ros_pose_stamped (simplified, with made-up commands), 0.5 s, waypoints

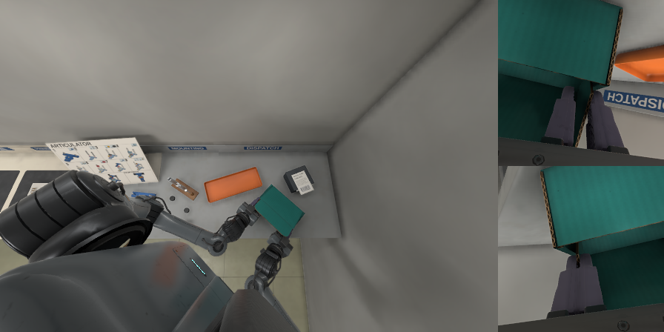R 326 -104 106, 86 -2 -51, 5 100 6, 2. L 328 81 103, 86 -1 -51, -2 100 -6, 18. Base. Camera 201 37 952, 26 23 -94, 67 -74 0
right_pose: {position: {x: 0.3256, y: -0.1043, z: 0.1057}, orientation: {x: 0.037, y: 0.869, z: 0.012, w: 0.492}}
right_gripper: {position: 0.0019}
left_pose: {position: {x: 0.3278, y: 0.0811, z: 0.1028}, orientation: {x: -0.025, y: 0.869, z: -0.020, w: 0.493}}
left_gripper: {position: 0.0181}
base: {forward: 0.0000, left: 0.0000, turn_left: 0.000}

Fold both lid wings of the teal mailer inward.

right_pose: {position: {x: 0.3249, y: -0.1038, z: 0.1052}, orientation: {x: 0.037, y: 0.869, z: 0.013, w: 0.493}}
right_gripper: {position: 0.0033}
left_pose: {position: {x: 0.2980, y: 0.1041, z: 0.1284}, orientation: {x: -0.056, y: 0.901, z: -0.127, w: 0.412}}
left_gripper: {position: 0.0180}
